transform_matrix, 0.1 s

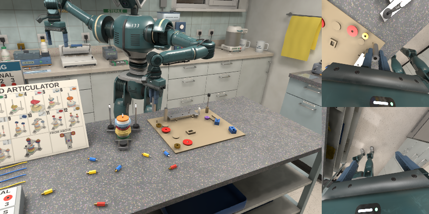R 375 -300 342, 0 0 -100, 0 -100 0, 110. L 424 328 136, -1 0 -100, -33 -94 0, 18. Base. Camera 1385 765 600, -84 -35 -43, -40 92 3
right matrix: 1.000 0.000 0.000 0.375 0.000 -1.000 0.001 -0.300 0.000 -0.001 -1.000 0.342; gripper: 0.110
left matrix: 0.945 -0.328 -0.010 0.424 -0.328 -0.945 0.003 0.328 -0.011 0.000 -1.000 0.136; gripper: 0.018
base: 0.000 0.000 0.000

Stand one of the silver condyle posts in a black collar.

right matrix: 1.000 0.001 0.000 0.375 0.001 -1.000 0.001 -0.300 0.000 -0.001 -1.000 0.341
left matrix: 0.942 -0.336 -0.010 0.459 -0.336 -0.942 0.003 0.294 -0.011 0.000 -1.000 0.173; gripper: 0.000
